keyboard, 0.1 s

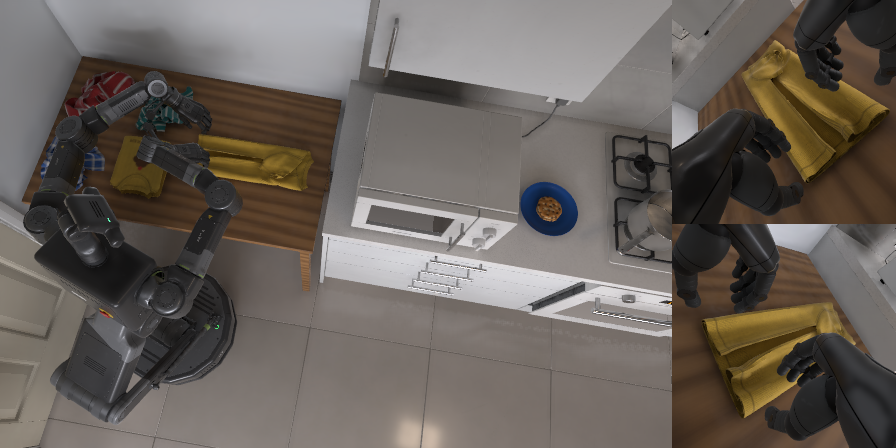R -430 1585 795, 0 100 0, 90 0 45, 39, tips 15 20 124, 21 74 125, 4 74 125, -12 74 122, -28 76 109. L -435 1585 930, 1 100 0, -95 0 32, 39, tips 15 -20 124, 21 -74 125, 4 -74 125, -12 -74 121, -27 -77 109. Base. Camera 2441, 5 94 34, 100 -5 0

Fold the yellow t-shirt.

R> a6 f1 w1 e1 L> f1 e2
